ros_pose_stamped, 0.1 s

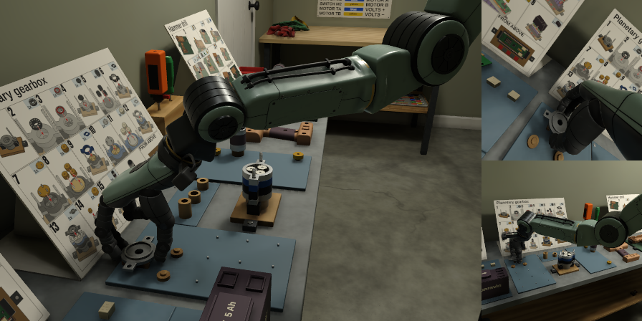R 790 60 21, 0 0 -100, 91 -41 0, 49, tips 20 22 149, 30 90 150, 8 90 150, -13 49 75. Camera 753 659 437, -19 -89 -42, -98 21 0
pose: {position: {x: 0.7903, y: 0.0603, z: 0.0208}, orientation: {x: -0.841, y: -0.542, z: 0.000, w: 0.001}}
gripper: {position: 0.0489}
thumb: {thumb_x: 0.0196, thumb_y: 0.0217, thumb_z: 0.1486}
index: {index_x: 0.0305, index_y: 0.0896, index_z: 0.1501}
middle: {middle_x: 0.0077, middle_y: 0.0897, middle_z: 0.1498}
ring: {ring_x: -0.0133, ring_y: 0.0488, ring_z: 0.0747}

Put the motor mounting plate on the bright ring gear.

pose: {position: {x: 0.7905, y: 0.0604, z: 0.0365}, orientation: {x: -0.841, y: -0.542, z: 0.000, w: 0.001}}
gripper: {position: 0.0339}
thumb: {thumb_x: 0.0204, thumb_y: 0.0364, thumb_z: 0.1461}
index: {index_x: 0.0295, index_y: 0.0805, index_z: 0.1481}
middle: {middle_x: 0.0083, middle_y: 0.0807, middle_z: 0.1477}
ring: {ring_x: -0.0133, ring_y: 0.0493, ring_z: 0.0718}
